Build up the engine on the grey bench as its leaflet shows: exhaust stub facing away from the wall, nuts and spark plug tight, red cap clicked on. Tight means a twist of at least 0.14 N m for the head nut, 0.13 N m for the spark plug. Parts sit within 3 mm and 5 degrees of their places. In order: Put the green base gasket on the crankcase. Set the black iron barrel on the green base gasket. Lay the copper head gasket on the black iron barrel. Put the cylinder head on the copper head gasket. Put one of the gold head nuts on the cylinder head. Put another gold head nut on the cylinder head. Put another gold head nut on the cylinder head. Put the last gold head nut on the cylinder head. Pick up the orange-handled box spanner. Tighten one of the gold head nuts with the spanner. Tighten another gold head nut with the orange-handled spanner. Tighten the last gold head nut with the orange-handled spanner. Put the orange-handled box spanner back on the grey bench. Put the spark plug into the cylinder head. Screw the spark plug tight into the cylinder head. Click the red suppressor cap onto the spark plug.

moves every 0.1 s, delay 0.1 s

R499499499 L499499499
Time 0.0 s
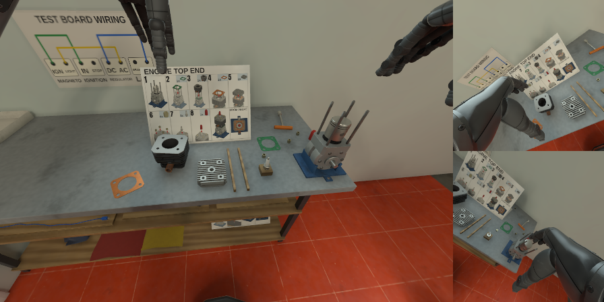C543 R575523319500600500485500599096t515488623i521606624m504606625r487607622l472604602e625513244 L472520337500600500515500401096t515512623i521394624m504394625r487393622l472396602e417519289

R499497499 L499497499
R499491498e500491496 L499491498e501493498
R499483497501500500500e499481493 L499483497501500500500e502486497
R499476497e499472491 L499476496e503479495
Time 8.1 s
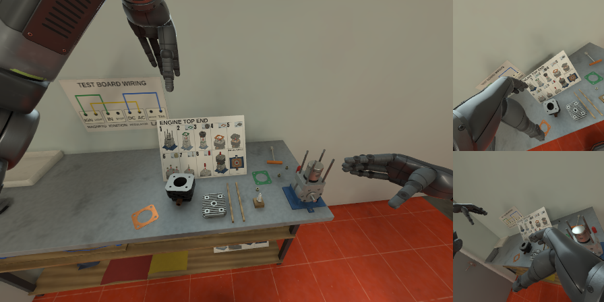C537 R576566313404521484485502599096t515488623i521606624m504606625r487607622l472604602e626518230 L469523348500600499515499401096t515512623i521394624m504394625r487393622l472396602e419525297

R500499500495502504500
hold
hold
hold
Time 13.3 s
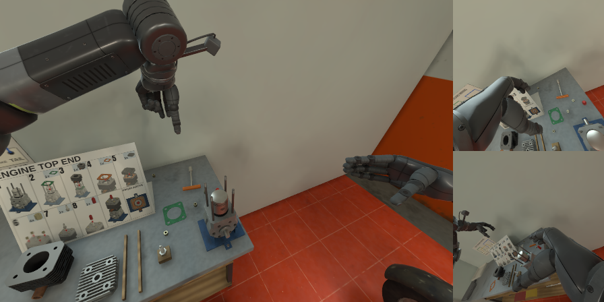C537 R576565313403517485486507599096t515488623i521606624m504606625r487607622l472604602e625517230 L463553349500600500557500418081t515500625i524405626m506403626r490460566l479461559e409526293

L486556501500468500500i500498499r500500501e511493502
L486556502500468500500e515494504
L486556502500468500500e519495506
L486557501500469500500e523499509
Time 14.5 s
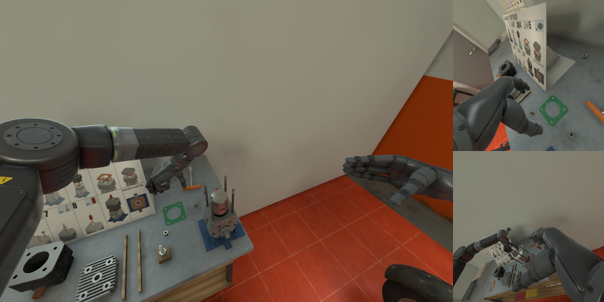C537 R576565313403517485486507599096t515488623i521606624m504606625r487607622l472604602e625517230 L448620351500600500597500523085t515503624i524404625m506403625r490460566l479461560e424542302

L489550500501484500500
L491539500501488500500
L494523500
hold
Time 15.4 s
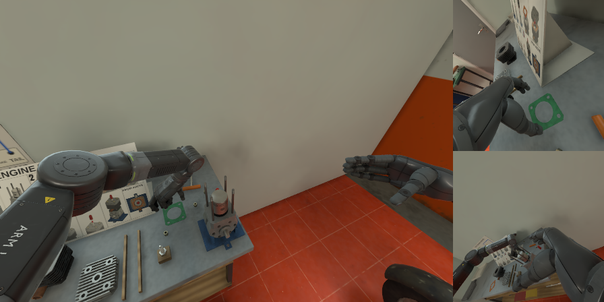C537 R576565313403517485486507599096t515488623i521606624m504606625r487607622l472604602e625517230 L444640352500600500591500542085t515503624i524404625m506403625r490460566l479461560e427559304

L501519500500499500500
L501527499
L500527500
L500523500
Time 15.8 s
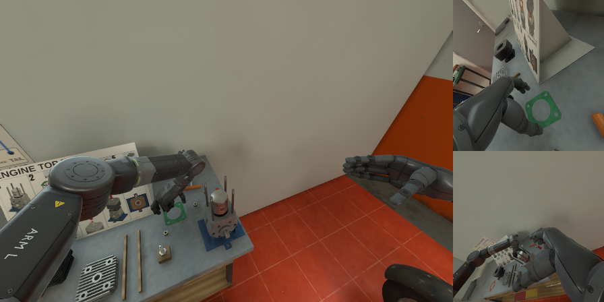C537 R576565313403517485486507599096t515488623i521606624m504606625r487607622l472604602e625517230 L444646352500600500590500543085t515503624i524404625m506403625r490460566l479461560e429564304

L499518499
L499513499
L500511499
hold
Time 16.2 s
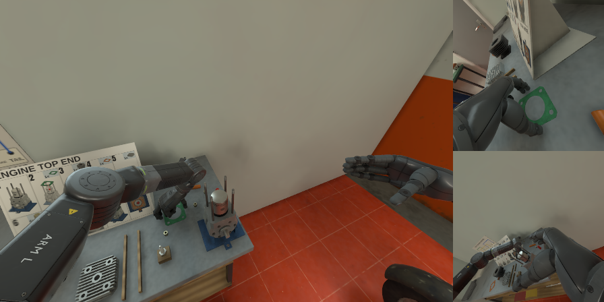C537 R576565313403517485486507599096t515488623i521606624m504606625r487607622l472604602e625517230 L445654352500600500590500543085t515503624i524404625m506403625r490460566l479461560e433570304

hold
hold
Lm500501501
L499502500
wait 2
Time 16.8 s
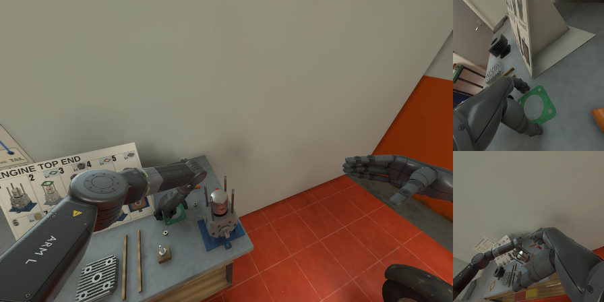C537 R576565313403517485486507599096t515488623i521606624m504606625r487607622l472604602e625517230 L445655352499600500590501543085t515503624i524404625m506403625r490460566l479461560e433571304

L499503499t500501500
L499504499m501502501
hold
L499504500
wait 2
Lt500497500i500504500m500504501
Lt500492500i500509500m500509500
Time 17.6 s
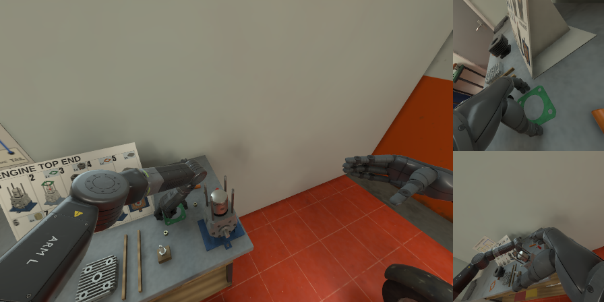C537 R576565313403517485486507599096t515488623i521606624m504606625r487607622l472604602e625517231 L444655352499600499590501543086t515504624i524404625m506403625r490460566l479461560e433571304

Lt500488500i500513500m500513500
Lt500487500i500513500
Lt500491500i500512500m500513500
Lt500501500i500501500m500512500
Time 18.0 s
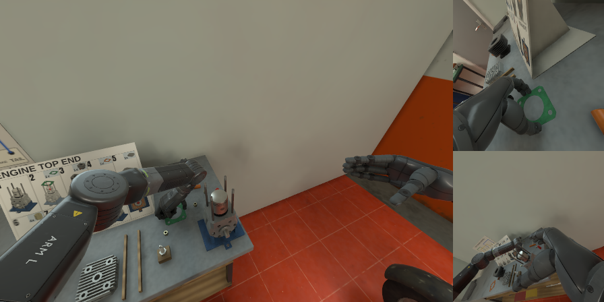C537 R576565313403517485486507599096t515488623i521606624m504606625r487607622l472604602e625517231 L444655352499600500590501543068t515496624i524416625m506412625r490460566l479461560e433571304

Lt501495500i500502500m500501500r500500499
Lt501487501i500504500m500503500r500500497l500500498
Lt501481500i499506500m500505500
Lr500500497l501500497
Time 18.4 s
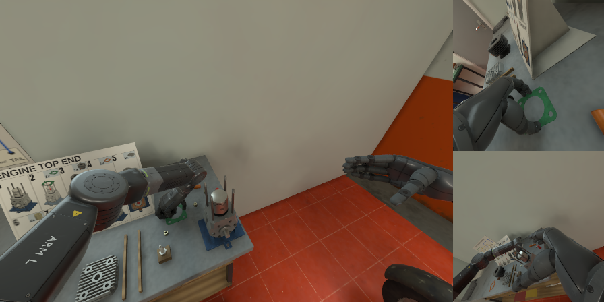C537 R576565313403517485486507599096t515488623i521606624m504606625r487607622l472604602e625517231 L444655352499600500590501543065t515495624i524417625m506414625r490460565l479461559e433571304

Lr500500497l501499497
Lr500500497
Lr500500497l500500498
Lr500500497l500500498
L499503499
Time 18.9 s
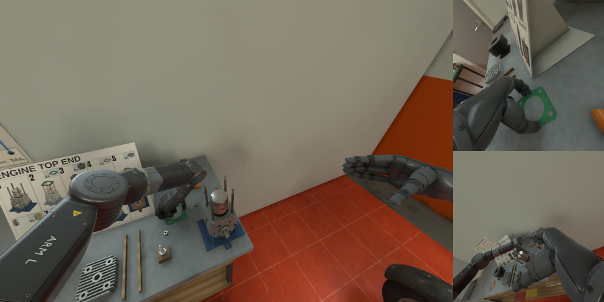C537 R576565313403517485486507599096t515488623i521606624m504606625r487607622l472604602e625517231 L444655352499600500590501543065t515495624i523417625m506414625r490460561l479460555e433571304

L499500499r500499497l500499498
L499497499
L499493499
L499487499r499499499l500499499e497488502
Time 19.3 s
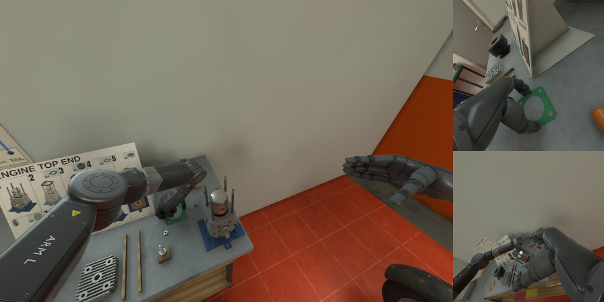C537 R576565313403517485486507599096t515488623i521606624m504606625r487607622l472604602e625517230 L445654352500600500590500543065t514494625i523416626m506413625r490459557l479460552e432570304

L499479499
L499474499
L499471500r500498499l500499499
L499477500
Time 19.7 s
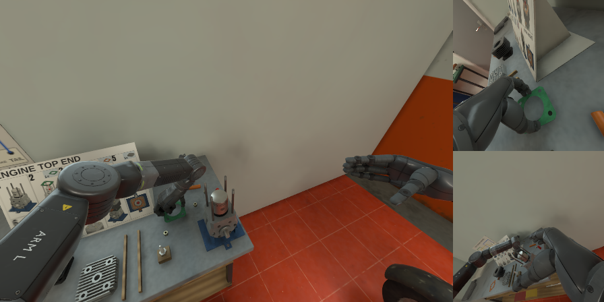C537 R576565313403517485486507599096t515488623i521606624m504606625r487607622l472604602e625517230 L445648352500600500590500543065t514494625i523416626m506413626r490459557l478459552e430565304

L499487500
L499496499
hold
hold
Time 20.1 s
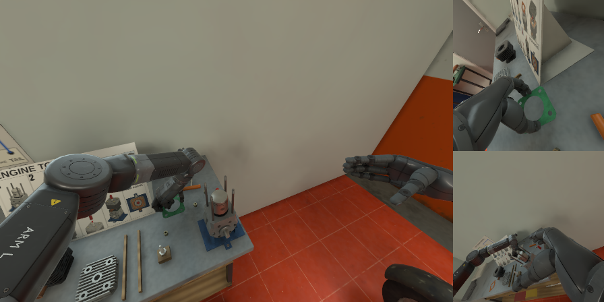C537 R576565313403517485486507599096t515488623i521606624m504606625r487607622l472604602e625517230 L445642352500600500590500543065t514494625i523416626m506413626r490457556l478458551e428561304

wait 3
L498499498
hold
L499499499
hold
hold
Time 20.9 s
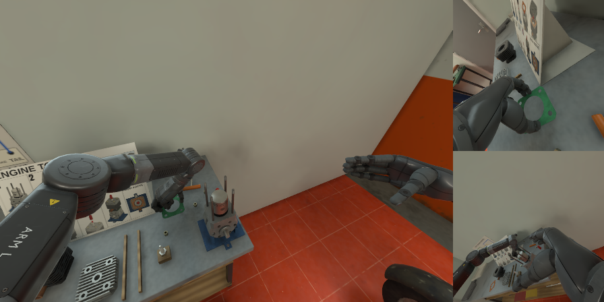C537 R576565313403517485486507599096t515488623i521606624m504606625r487607622l472604602e625517230 L444642352500600500590500543065t514494625i523416626m506413626r490457556l478458551e428561304

L500485499500502500500
L501470499500504500500
L503455499500506500500e492468499
L505450497500507500500e493466498
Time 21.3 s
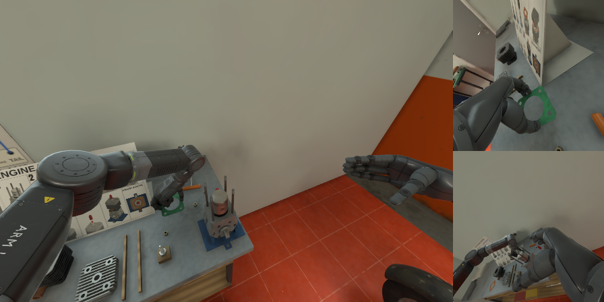C537 R576565313403517485486507599096t515488623i521606624m504606625r487607622l472604602e625517230 L445637352500600500591500541065t514494625i523416626m506413626r490457556l478458551e426558304

L507447496500508500500e494465497
L508447496499509499500e495465495
L510448496499511499500
L511449496500512500500
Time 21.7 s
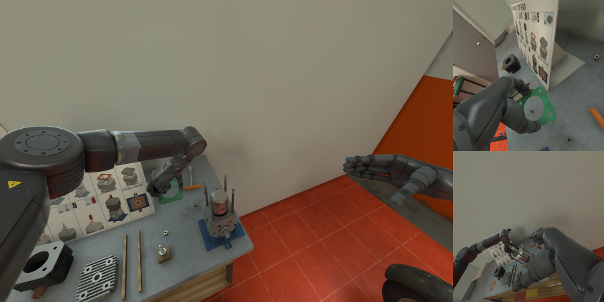C537 R576565313403517485486507599096t515488623i521606624m504606625r487607622l472604602e625517230 L448617351500600500595500530065t514494625i523416626m506413626r490457556l478458551e424544303

L514449495500514500500
L515450494500515500500e504468493
L518453493499517500500e509462490
L519456493499518500500e511462489
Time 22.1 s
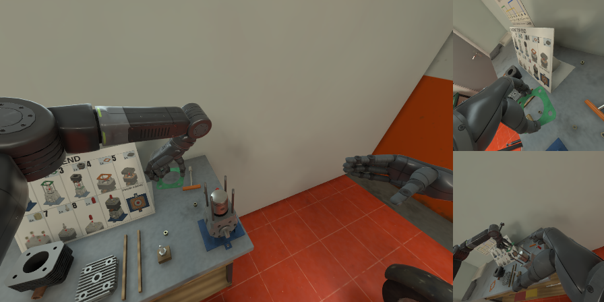C537 R576565313403517485486507599096t515488623i521606624m504606625r487607622l472604602e625517230 L453597349500600500599500513065t514494625i523416626m506413626r490457556l478458551e423531300

L520462493500518500500e509470490
L520466493500518500500e507477491
L520473493500518500500
L520477493500518500500
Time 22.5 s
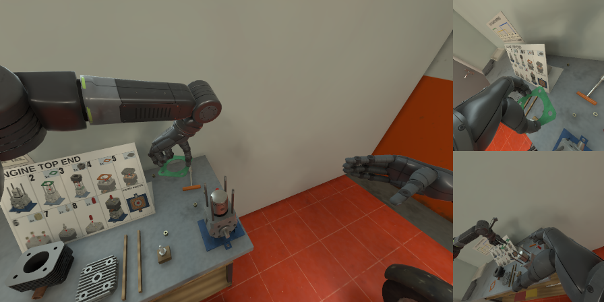C537 R576565313403517485486507599096t515488623i521606624m504606625r487607622l472604602e625517230 L462580346500600499599500485065t514494625i523416626m506413626r490457556l478458551e426517295

L521481493500518500500
L521484493499518500500
L521489493499518500500
L520492493500518500500
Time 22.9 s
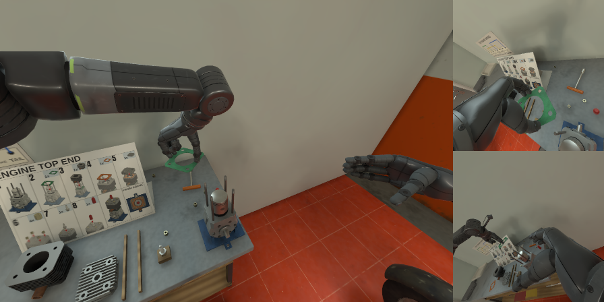C537 R576565313403517485486507599096t515488623i521606624m504606625r487607622l472604602e625517230 L470574344499600499593500464065t514494625i523416626m506413626r490457556l478458551e428514294

L521496493500519499500
L520499493500519499500
L520503493500519499500
L520507493500518500500e505499500
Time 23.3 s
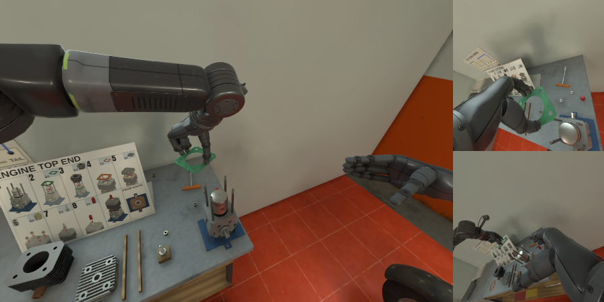C537 R576565313403517485486507599096t515488623i521606624m504606625r487607622l472604602e625517230 L479572341499600499580500439065t514494625i523416626m506413626r490457556l478458551e428513293

L519511494500518500500
L519515494500518500500
L518520494500518500500e501513508
L517525494500518500500e501517510
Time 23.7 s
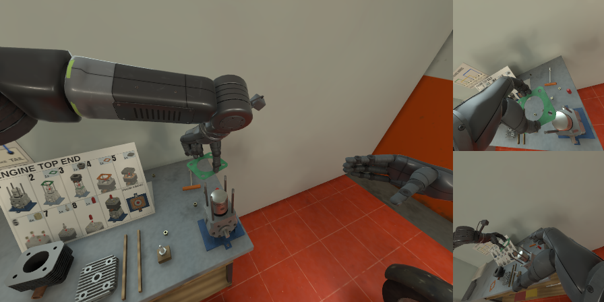C537 R576565313403517485486507599096t515488623i521606624m504606625r487607622l472604602e625517230 L486576339499600499565500424065t514494625i523416626m506413626r490457556l478458551e429513294

L514530495500517500500e501518510
L510530496500514499500e501515508
L505520497500508499500
hold
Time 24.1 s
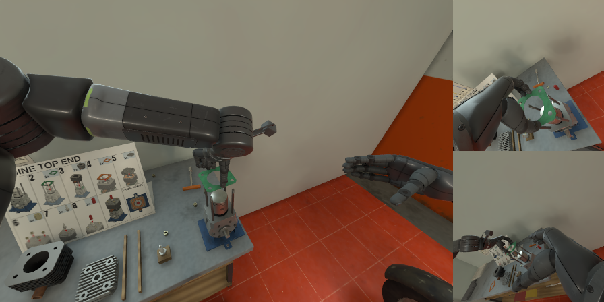C537 R576565313403517485486507599096t515488623i521606624m504606625r487607622l472604602e625517230 L493589337498600499544500410065t514494625i523416626m506413626r490457556l478458551e429520297

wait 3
L499499500
hold
L499499501
hold
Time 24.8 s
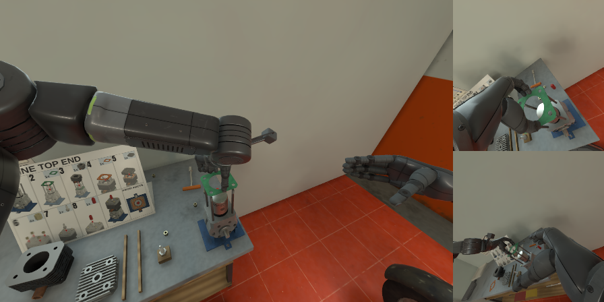C537 R576565313403517485486507599096t515488623i521606624m504606625r487607622l472604602e625517230 L493589337499600499543500410065t514494625i523416626m506413626r490457556l478458551e429521297

hold
hold
L498502499
L498505499500501501500
L498508498
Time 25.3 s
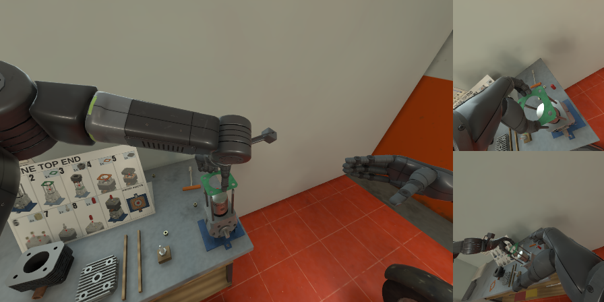C537 R576565313403517485486507599096t515488623i521606624m504606625r487607622l472604602e625517230 L493590337499600499543500410065t514494625i523416626m506413626r490457556l478458551e429521297

L499507498
L499504499
hold
L499500500
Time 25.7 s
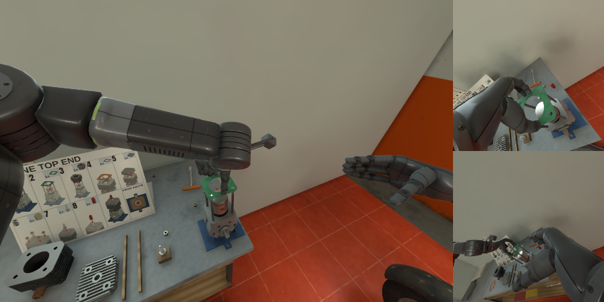C537 R576565313403517485486507599096t515488623i521606624m504606625r487607622l472604602e625517230 L493592336498600499543500410065t514494625i523416626m506413626r490457556l478458551e429522298

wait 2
L499500500501501500500
L499501499
L499503499
L499504500
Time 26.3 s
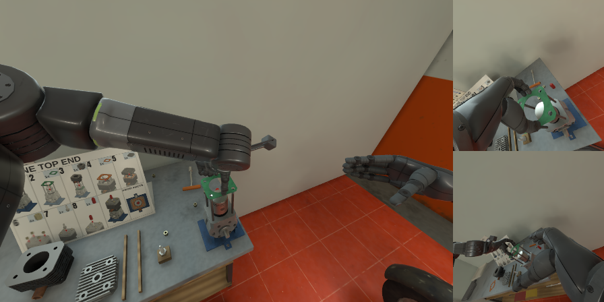C537 R576565313403517485486507599096t515488623i521606624m504606625r487607622l472604602e625517230 L493593336498600500542501409065t514494625i523416626m506413626r490457556l478458551e429522298

L499505500
L499505500
hold
L499501500
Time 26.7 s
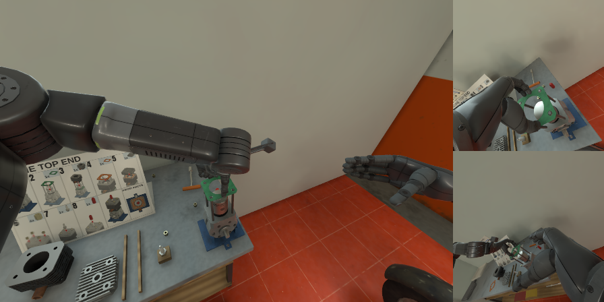C537 R576565313403517485486507599096t515488623i521606624m504606625r487607622l472604602e625517230 L493595336498600500542501409065t514494625i523416626m506413626r490457556l478458551e430523299

hold
hold
R485502504500499501500
R470506509500497503500
R454511514500495505500
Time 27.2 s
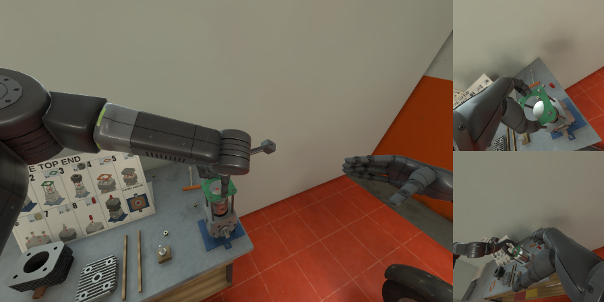C537 R574566313403517485486507599096t515488623i521606624m504606625r487607622l472604602e625518231 L493595337498600500542501409065t514494625i523416626m506413626r490457556l478458551e430524299

R448514516501494506500
R445519517501493507500
R445522517500492507500
R447524517500493507500
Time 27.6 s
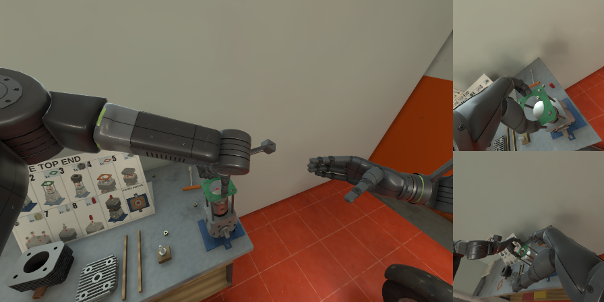C537 R556571319403509477477504597096t515488623i521606624m504606625r487607622l472604602e631531243 L493595336498600500542501409065t514494625i523416626m506413626r490457556l478458551e430524299

R447526516500493507500
R448529516500493507500
R450531515499494506500
R452532515499495505500
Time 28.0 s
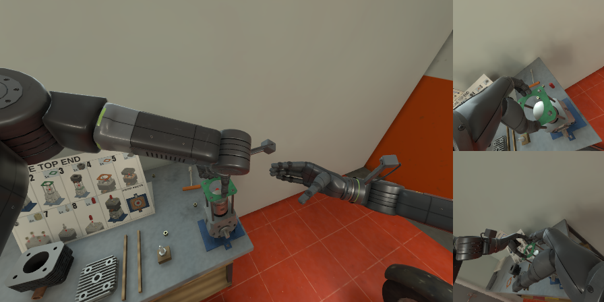C537 R535581325406500466466502594096t515488623i521606624m504606625r487607622l472604602e633559259 L493595336498600500542501409065t514494625i523416626m506413626r490457556l478458551e430524299

R455530513500496504500
R464522507500497502500
R473513500500499501500
R481504495
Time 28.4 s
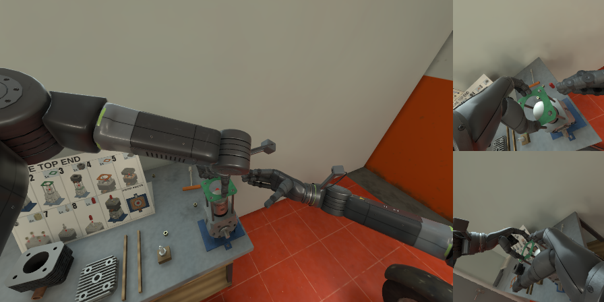C537 R518593329409493460460500592096t515488623i521606624m504606625r487607622l472604602e623584272 L493595336498600500542501409065t514494625i523416626m506413626r490457556l478458551e430524298

R484501492
R484499492
R485499493
R489498495
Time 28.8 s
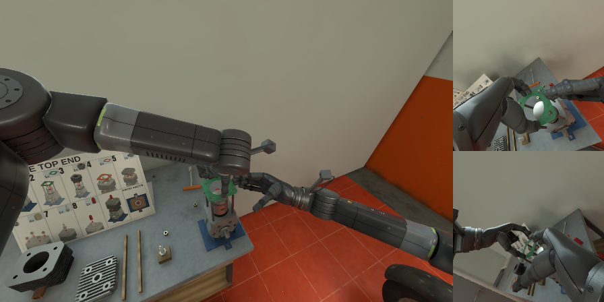C537 R512594328408493460460500592096t515488623i521606624m504606625r487607622l472604602e622586273 L493595336498600500542501409065t514494625i523416626m506413626r490457556l478458551e430524299

hold
hold
hold
hold
hold
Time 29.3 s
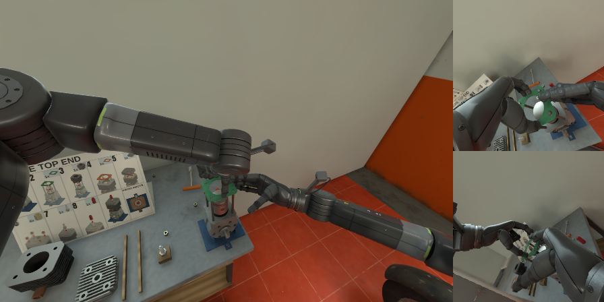C537 R510594327408493460460500592096t515488623i521606624m504606625r487607622l472604602e621587273 L493595336498600500542501409065t514494625i523416626m506413626r490457556l478458551e430524299

R499499498
hold
hold
R500499499
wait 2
Lt501486500i500506500m500506499l500500501
Lt501495501i500499501m500499500r500502503l501502502
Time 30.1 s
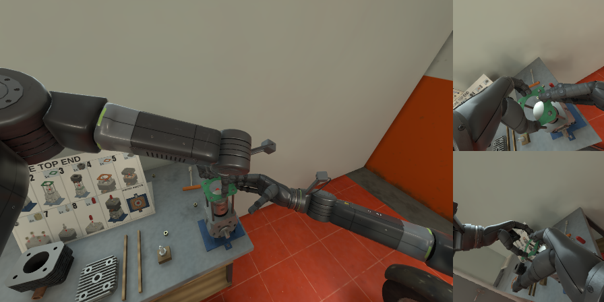C537 R510594326408493460460500592096t515488623i521606624m504606625r487607622l472604602e621587273 L493595336498600500542501409065t514494625i523416626m506413626r490457556l478458551e430524298

Lt501505500i500490500m500492500r500501505l501501505
Lt501509500i500487500m500490500r500502506l500502504
Lt500511499i500489499l500501503
Lt500506499r500500502
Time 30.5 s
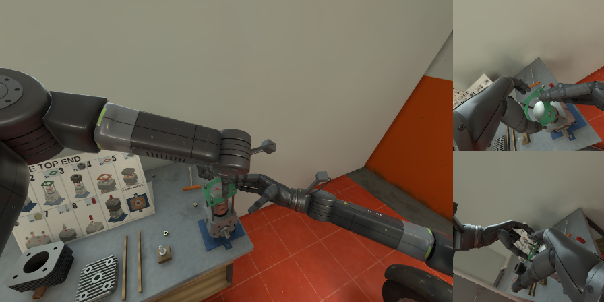C537 R510594326408493460460500592096t515488623i521606624m504606625r487607622l472604602e621587273 L493595336498600500542501409080t515500625i524405626m506405626r490459562l478460555e430524299

Lr500500502l501500502
Lr500500502
Lr500500502l500500502
Lr500500502l500500502
L499496498
L499492498
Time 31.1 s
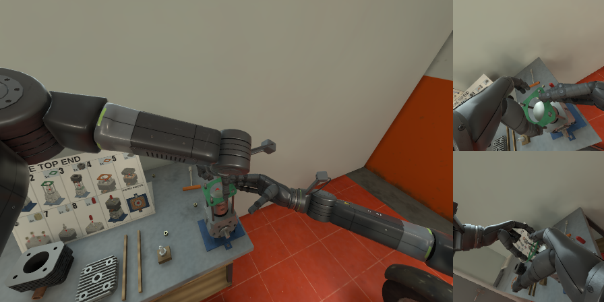C537 R510594326408493460460500592096t515488623i521606624m504606625r487607622l472604602e621587273 L493595336498600500542501409086t515503624i524403625m507403626r490459565l478461558e430524299

L499484499
L498475499
L498468499
L499466498e498483491
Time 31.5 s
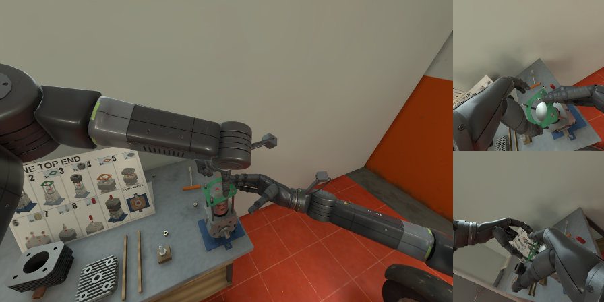C537 R510594326408493460460500592096t515488623i521606624m504606625r487607622l472604602e621587273 L493590336498600500542501409086t515503624i524403625m506403626r490459566l478460559e429521297

L499474498e500486492
hold
L499496499
hold
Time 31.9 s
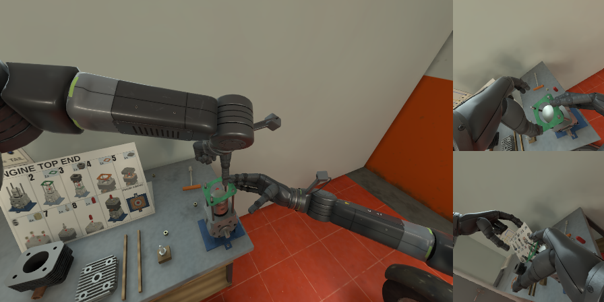C537 R510593327408493461460500592096t515488623i521606624m504606625r487607622l472604602e621587273 L493580336498600500542501409086t515503624i524403625m506403626r490459566l478460559e429516295

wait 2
L499499498
hold
L499499497
L499499498
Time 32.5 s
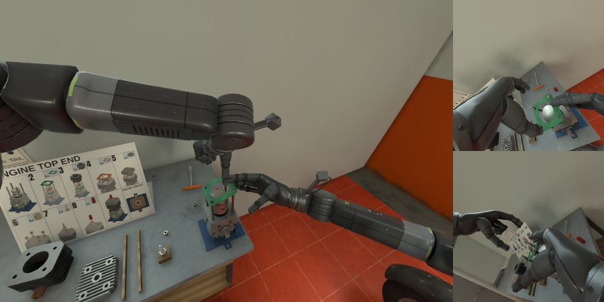C537 R510593326408493460460500592096t515488623i521606624m504606625r487607622l472604602e621587273 L493580336498600500542501409086t515503624i524403625m506403626r490459566l478460559e429516295

hold
hold
R499506499
R499514499
R499520499
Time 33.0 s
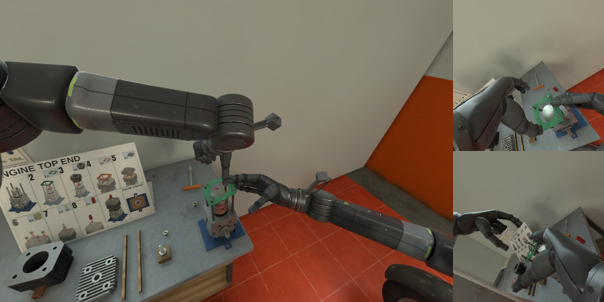C537 R510596327408493461460500592096t515488623i521606624m504606625r487607622l472604602e621588273 L493580336498600500542501409086t515503624i524403625m506403626r490459566l478460559e429516295

R499520499
R499519499
R499519498
R499519498
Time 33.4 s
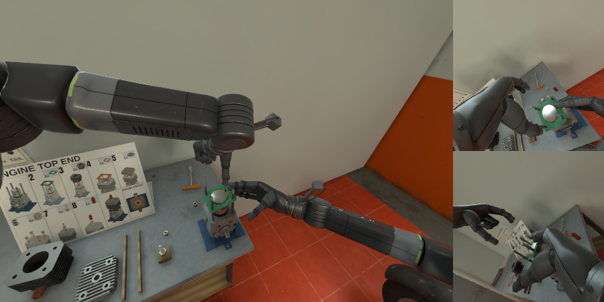C537 R510603327408493461460500592096t515488623i521606624m504606625r487607622l472604602e619591273 L493580336498600500542501409086t515503624i524403625m506403626r490459566l478460559e429516294

R499519499
R499519499
R499519499
R499518499
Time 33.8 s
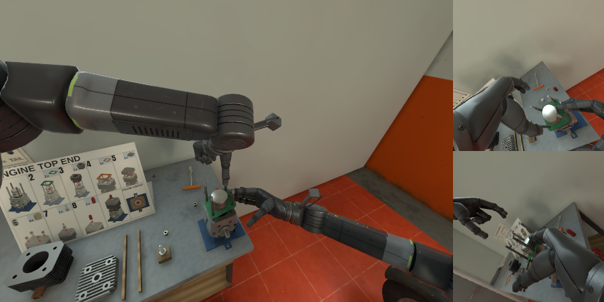C537 R510612326408493460460500592096t515488623i521606624m504606625r487607622l472604602e617596272 L493580336498600500542501409086t515503624i524403625m506403626r490459566l478460559e429516295

R500515499
R502510500
R506507502
R510503504
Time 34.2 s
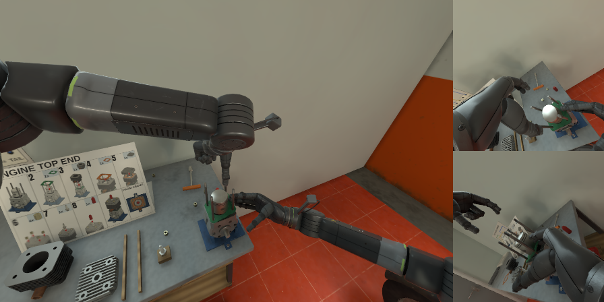C537 R511617327408493460460500592096t515488623i521606624m504606625r487607622l472604602e616598271 L493580336498600500542501409086t515503624i524403625m506403626r490459566l478460559e429516295

R512501505
R513499505
R512500504
R508499503
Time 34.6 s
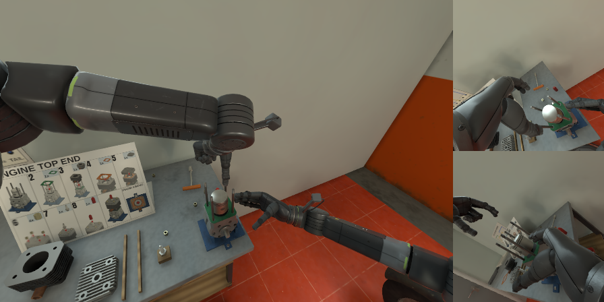C537 R516618329408493460460500592096t515488623i521606624m504606625r487607622l472604602e617596271 L493580336498600500542501409086t515503624i524403625m506403626r490459566l478460559e429516294

hold
hold
hold
R509491503 L485496495497495498500t500496500i500503500m500502500
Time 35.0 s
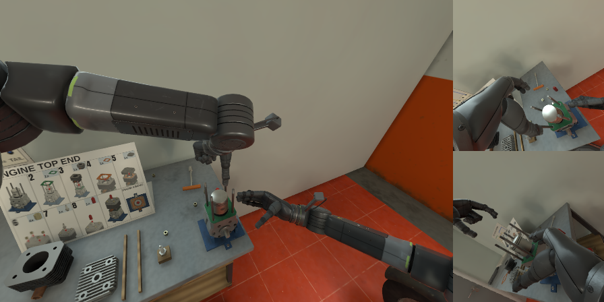C537 R517617330408493460460500592096t515488623i521606624m504606625r487607622l472604602e617596271 L493580336498600500542501409086t515503624i524403625m506403626r490459566l478460559e429516294

R521483508 L469493492493490496500t500493500i500505500m500508500
R531474510 L453492489490486494500i500505500m500504500
R533469508500501499500 L445494486489485493500t500494500i500505500m500505500e452502484
R535462498500502498500 L440496484489484492500i500505500m500504500
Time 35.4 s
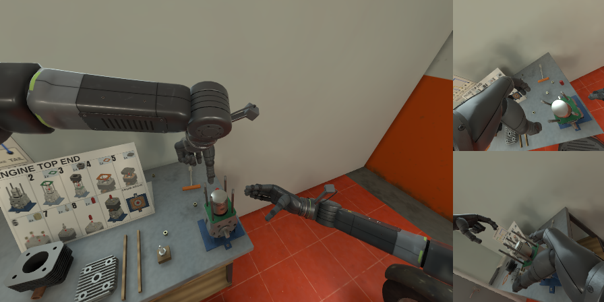C537 R526611333408493461461500592096t515488623i521606624m504606625r487607622l472604602e620591271 L481578333504599491554490416074t515497624i524408625m506409626r490459566l478460559e419516292

R535456488501503496500 L440497484490484492500t500489500i500505500m500506499
R536455481501505495500 L441500483491485492500t500499500i500502500m500502500
R536455479501506495500 L441501483491486492500
R537456478500507494500 L439503483491486491500e452515465
